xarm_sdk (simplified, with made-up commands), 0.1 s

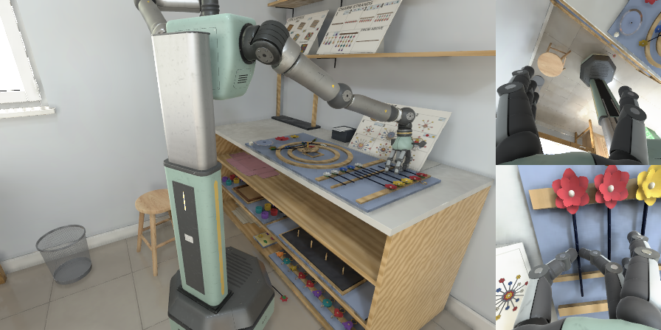R 510 -696 833, -15 -15 -98, -86 50 6, 0, tips 0 -10 145, 23 80 145, 0 8 146, -23 80 144. L 410 329 1265, 0 0 -100, 0 -100 0, 126, tips 0 76 145, 23 -74 147, 0 -74 147, -23 -74 147. Base. Camera -782 -694 1308, 77 50 -38, 54 -84 -2
right.set_servo_cartesian([509.6, -696.2, 832.9, 176.7, -12.0, -119.4])
right.set_gripper_position(2)
right.move_thumb(0.0, -10.4, 144.5)
right.move_index(23.0, 80.1, 144.5)
right.move_middle(0.0, 7.5, 146.2)
right.move_ring(-23.0, 80.2, 144.5)
left.set_servo_cartesian([410.3, 329.0, 1265.1, -179.9, 0.1, 0.0])
left.set_gripper_position(850)
left.move_thumb(0.0, 75.7, 144.9)
left.move_index(23.0, -74.0, 146.6)
left.move_middle(0.0, -74.0, 146.6)
left.move_ring(-23.0, -74.0, 146.6)
base.move(0.0, 0.0, 0.0)

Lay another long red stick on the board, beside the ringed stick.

right.set_gripper_position(0)
right.move_thumb(0.0, -9.4, 144.0)
right.move_index(23.0, 79.8, 144.6)
right.move_middle(0.0, 6.0, 145.2)
right.move_ring(-23.0, 79.9, 144.6)
left.set_servo_cartesian([410.4, 329.1, 1265.0, -179.9, 0.2, 0.0])
